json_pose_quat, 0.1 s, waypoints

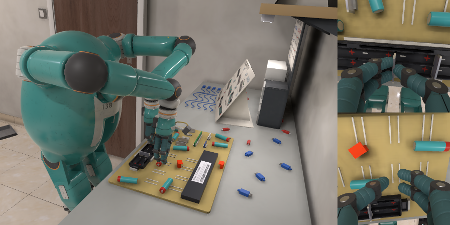R 419 -127 68, 0 -8 -100, 0 -100 8, 12, tips 0 -15 145, 12 14 147, -12 14 146. L 322 -1 49, 1 8 -100, 0 -100 -8, 0, tips 0 7 145, 12 -7 146, -12 -7 146. Base. Camera 680 -846 550, -31 87 -38, 93 35 6
{"right": {"position": [0.419, -0.127, 0.068], "rotation": [0.038, 0.999, 0.001, -0.002], "gripper": 0.012, "thumb": [0.000, -0.015, 0.145], "index": [0.012, 0.014, 0.147], "middle": [-0.012, 0.014, 0.146]}, "left": {"position": [0.322, -0.001, 0.049], "rotation": [0.040, -0.999, -0.002, -0.004], "gripper": 0.000, "thumb": [0.000, 0.007, 0.145], "index": [0.012, -0.007, 0.146], "middle": [-0.012, -0.007, 0.146]}, "base": [0.000, 0.000, 0.000]}

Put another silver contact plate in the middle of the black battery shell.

{"right": {"rotation": [0.040, 0.999, 0.002, 0.001], "middle": [-0.012, 0.012, 0.146]}, "left": {"position": [0.323, -0.001, 0.042], "rotation": [0.044, -0.999, 0.003, 0.000], "thumb": [0.000, -0.007, 0.137], "index": [0.012, 0.004, 0.141], "middle": [-0.012, 0.004, 0.141]}}
